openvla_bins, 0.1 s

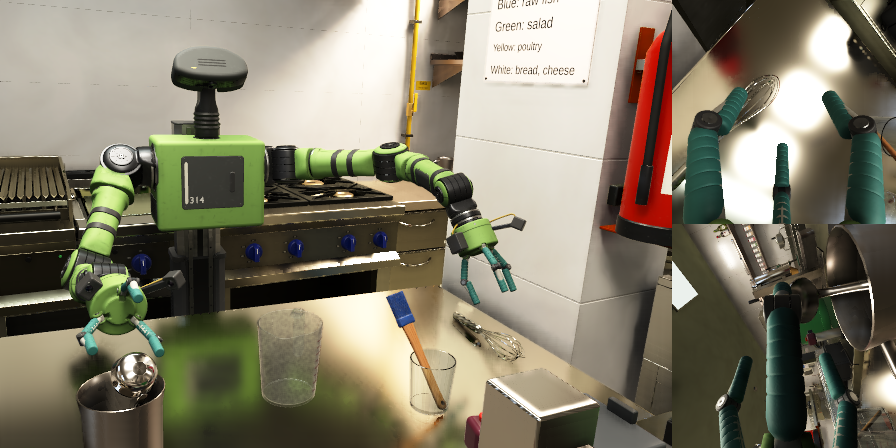R -280 149 781, 48 22 -85, -24 96 11, 88. L 322 137 1142, 33 91 -27, 0 -28 -96, 80. Camera 538, 4 -97 -24

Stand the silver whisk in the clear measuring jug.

128 128 128 128 128 128 221 130 137 130 125 122 131 199
